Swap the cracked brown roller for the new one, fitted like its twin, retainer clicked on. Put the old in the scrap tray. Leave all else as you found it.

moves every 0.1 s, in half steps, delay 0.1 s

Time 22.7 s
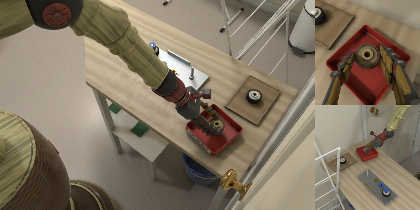C556 R538717375563577491486500401056e445573359

R496516499500500500513
hold
R496500499
hold
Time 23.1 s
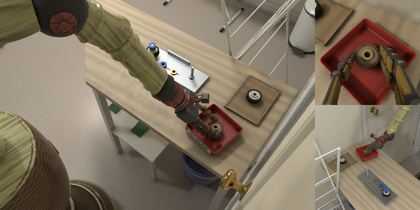C556 R538722375563577491487500401058e446577360

hold
hold
hold
hold
R498466500
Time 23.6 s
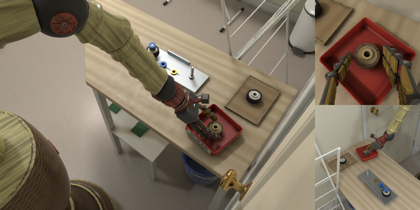C556 R538722375563577491487500401069e446577360

R503440505
R528434526500498498500
R553452548500496498503e517494521
R573472566500494498500e530520529
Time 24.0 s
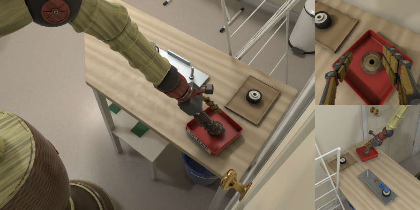C556 R542712378564576492488500401070e445571360

R578488570500494498504
R580492571500494498500
R578492570501494496500
R579488570501494496500
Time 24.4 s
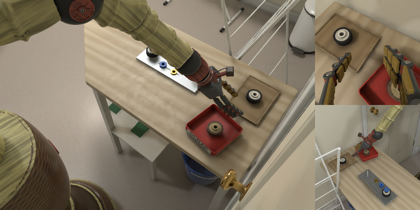C556 R560710394565576495492500400074e452576366

R575488570501494496500
R564490558501494496500
R546492541501494496503
R523490520
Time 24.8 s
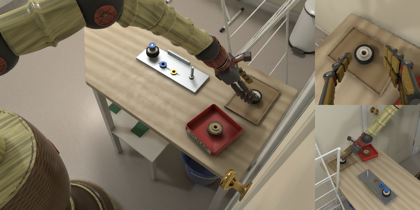C556 R576709408566575497496500400074e460585373

R503492505
hold
hold
hold
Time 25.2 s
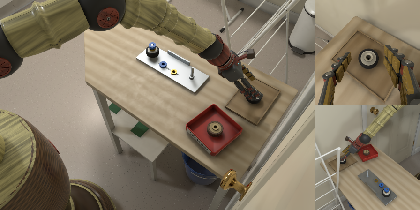C556 R578709410567575498497500400076e461587374

hold
hold
hold
R494494497
R494494497
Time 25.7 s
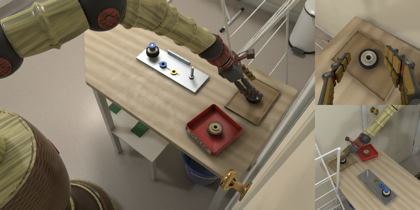C556 R578709410567575498497500400077e461587374

hold
hold
R505510497500502500497
R511526496
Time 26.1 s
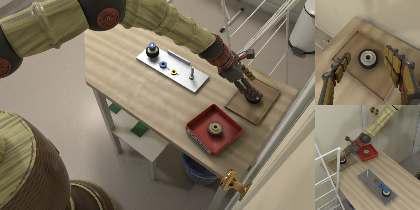C556 R578709409567575498497500400077e461587374

R509542497
R502544498
R496536499500500498486
R496522499
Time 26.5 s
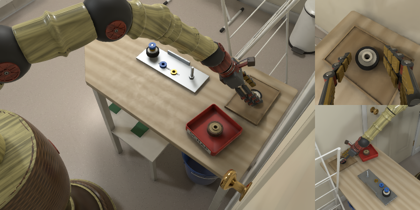C556 R580719409566575497496500400073e463595375

R494508499
hold
hold
R496496499500500500484
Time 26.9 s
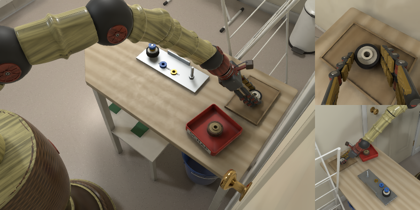C556 R580721409567574498496500400061e464598375

hold
hold
hold
R496492497
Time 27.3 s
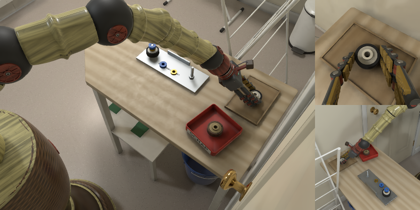C556 R580721409567575498496500400056e464598375

R496468497
R494440499
R485412504500498500500
R468408509500496500500
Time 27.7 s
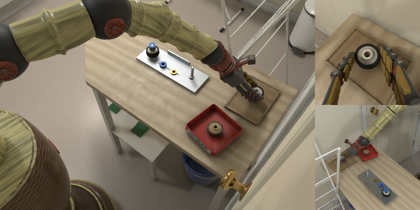C556 R580713409567574498497500400056e463593374

R442424524500494500500
R418454536500492500500
R404478544498490500500
R402492544498488502500
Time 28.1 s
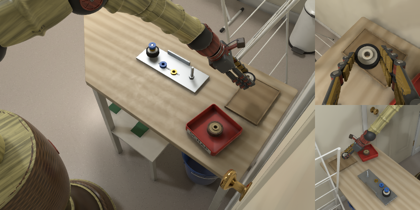C556 R567699415567574502502501400056e455576375

R400500544500488502500
R398500545502488502500
R398500545500488500500
R400500544500488500500
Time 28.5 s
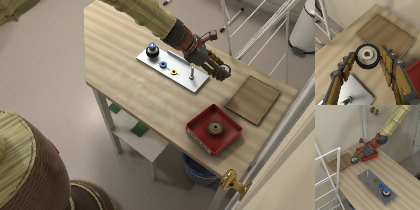C556 R546699425567574508511500401056e443569378

R400500544500488502500
R407500541500488502500
R429508532500490500500
R455516520
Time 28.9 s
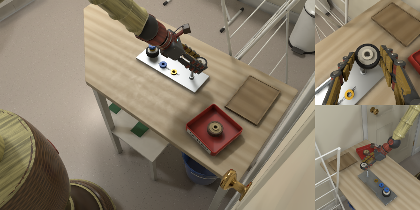C556 R525699434566574513520500402056e431565381

R479512507
R494504501500498502500
hold
hold
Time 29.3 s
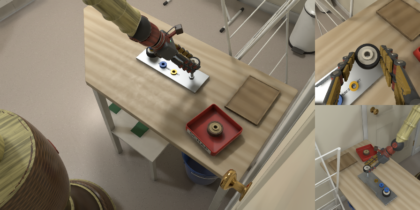C556 R521702436565575514521500402056e429566382

hold
hold
R500496498
R503498496
R501498496
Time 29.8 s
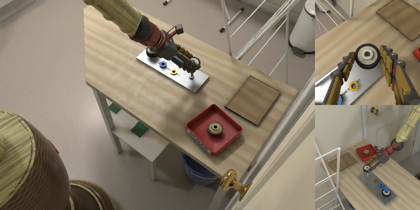C556 R521702436565575514521500402056e429566382

hold
hold
R498498498
R498502498
R498506498
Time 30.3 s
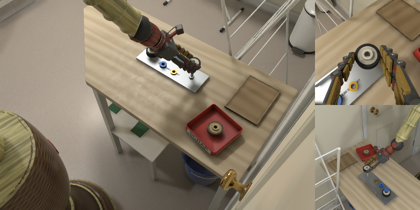C556 R521702436565575514521500402056e429566382

R498512498
R498524498
R498534498
R498540498
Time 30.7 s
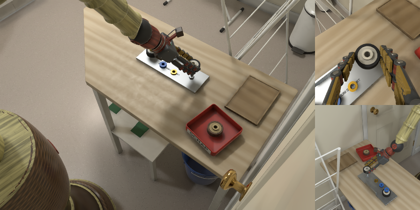C556 R521706436565575514521500402056e430569383

R498540498502500498506
R499534496
R499526496500500500514
R498512498
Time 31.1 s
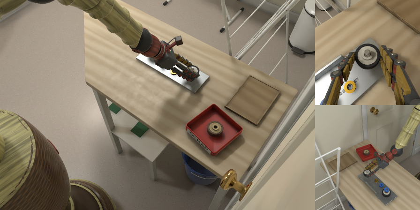C556 R521715436565574514521500402056e431577384

hold
hold
hold
hold
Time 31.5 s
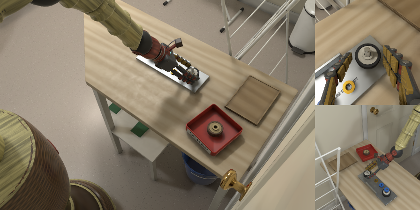C556 R521717436565574514521500402070e432578385

R501472496
R498444498500500500497
R494424501499500506500
R488426500498500516493
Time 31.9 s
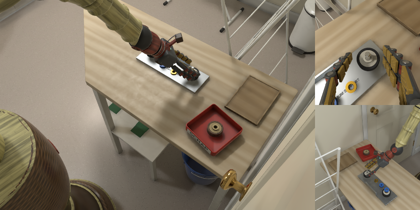C556 R521709436565575514521500402070e430574384

R487450506495500521500
R483484508494500525500
R480502509494500527492
R483502508494500525500
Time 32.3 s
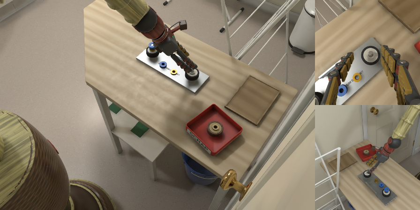C556 R518701438552585511521500402062e433560385

R481500505494500523500
R477500505494500525495
R474500508496500530500
R472500512495498534493
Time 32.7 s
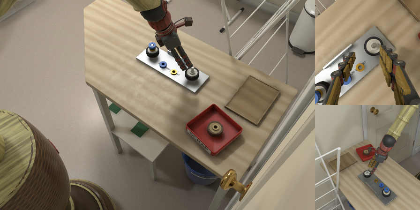C556 R514701440536593507521499402054e437557388

R474500514495498536500
R474504514495500536494
R474516512493500533500
R476530511494498529500
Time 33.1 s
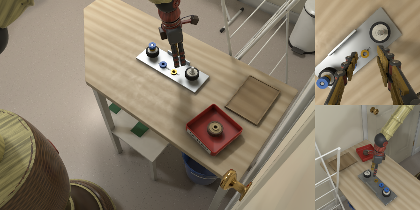C556 R509702443511599502521500402044e440562389

R485542504497498518500
R494538499501500506500
R498518498
hold
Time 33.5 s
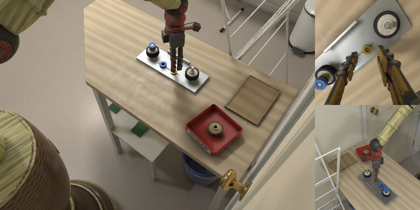C556 R506711444500600500521500402044e445571392

hold
hold
R496524497500500500495
R496548497500500500486
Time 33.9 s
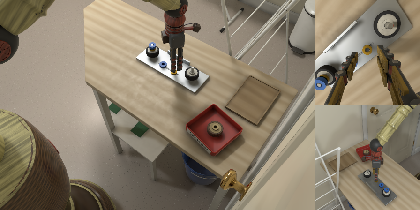C556 R506711444500600500521500402044e445571392

R496554497
R498540500
R496520497
R498502498
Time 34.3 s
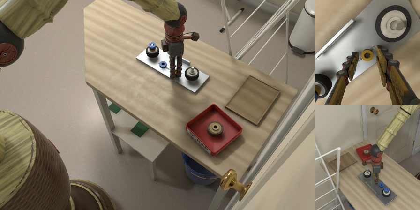C556 R506722444500600500521500402038e447579394

hold
R498498500500500500484
hold
hold
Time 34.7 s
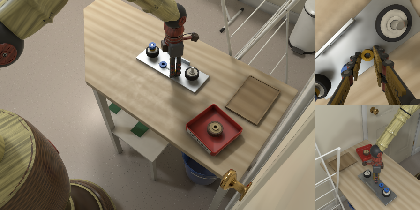C556 R505722444500600500521500402027e447579394

hold
R500494498
R500476498
R500452498
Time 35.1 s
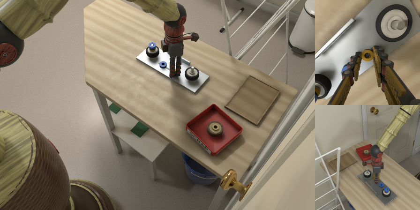C556 R505722444500600500521500402026e447579394

R499426496
R503416492
R526424486
R550446477
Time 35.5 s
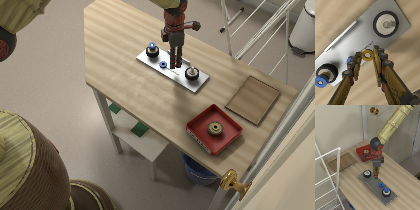C556 R507706444501600500521500402026e444570391

R569472470
R574494466
R557506472
R531512482
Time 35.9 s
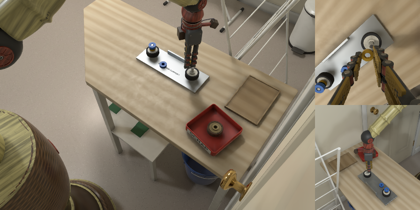C556 R521702438499600500521500402026e450572386

R511508492
hold
hold
R496496499
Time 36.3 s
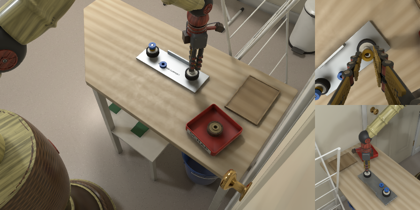C556 R524704436500600500521500402026e452575385

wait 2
R496496499
hold
R498496500
hold
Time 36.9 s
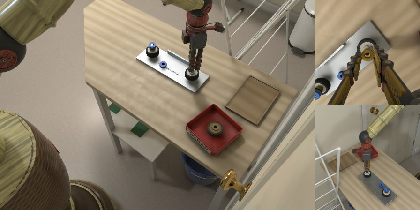C556 R524704436500600500521500402026e452575385

hold
R496500499
R496502499
R498506500
R498510500
